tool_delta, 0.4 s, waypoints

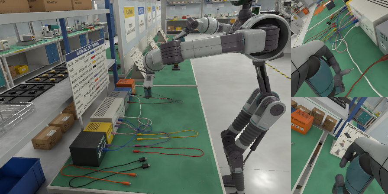R 271 364 1836, 0 100 0, -96 0 30, 10, tips 25 36 133, 26 80 135, 9 54 93. L -13 597 1338, -1 100 0, 2 0 100, 0, tips 24 -46 133, 28 -67 135, 9 -56 79. Base. Camera 675, -2 40 92, 100 5 0

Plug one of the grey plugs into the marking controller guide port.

R499500501500500500499t500500501i500500500m499501500 L526394507500499494500t501494497i501506497m500500500 B500500500
